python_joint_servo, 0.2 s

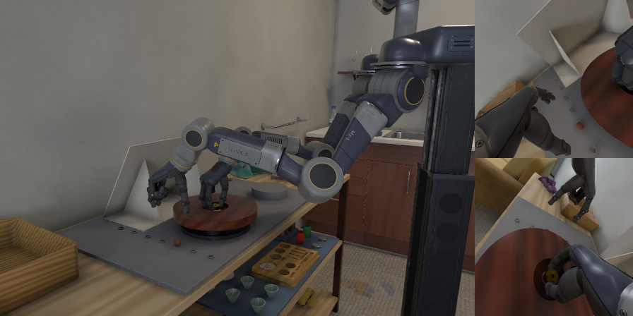R joints -28 44 0 57 15 -66 -25, 569 116 82, -1 0 -100, 62 78 0, 24, tips 14 27 124, 24 65 125, 7 66 125, -10 40 61, -21 40 55. L joints 37 51 -39 64 43 -71 -20, 642 300 137, 0 0 -100, -95 32 0, 92, tips 15 7 124, 24 -101 126, 6 -101 125, -10 -40 66, -22 -39 60. Torso joints 650. Base. Camera 269 1132 455, 22 -96 -20, -97 -22 1
right.servo_j([-0.489, 0.762, 0.001, 0.986, 0.265, -1.158, -0.440])
right.gripper.move(0.024)
right.move_thumb(0.014, 0.027, 0.124)
right.move_index(0.024, 0.065, 0.125)
right.move_middle(0.007, 0.066, 0.125)
right.move_ring(-0.010, 0.040, 0.061)
right.move_little(-0.021, 0.040, 0.055)
left.servo_j([0.645, 0.894, -0.683, 1.112, 0.755, -1.231, -0.355])
left.gripper.move(0.092)
left.move_thumb(0.015, 0.007, 0.124)
left.move_index(0.024, -0.101, 0.126)
left.move_middle(0.006, -0.101, 0.125)
left.move_ring(-0.010, -0.040, 0.066)
left.move_little(-0.022, -0.039, 0.060)
torso.move(0.650)
base.move(0.000, 0.000, 0.000)

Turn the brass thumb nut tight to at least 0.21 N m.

right.servo_j([-0.617, 0.715, 0.050, 1.058, -0.110, -1.134, 0.132])
right.gripper.move(0.009)
right.move_thumb(0.017, 0.040, 0.121)
right.move_index(0.023, 0.059, 0.124)
right.move_middle(0.006, 0.059, 0.123)
right.move_ring(-0.010, 0.040, 0.059)
right.move_little(-0.021, 0.040, 0.054)
left.servo_j([0.645, 0.893, -0.683, 1.111, 0.755, -1.229, -0.356])
left.gripper.move(0.093)
left.move_index(0.024, -0.100, 0.126)
left.move_ring(-0.010, -0.041, 0.066)
left.move_little(-0.021, -0.039, 0.059)
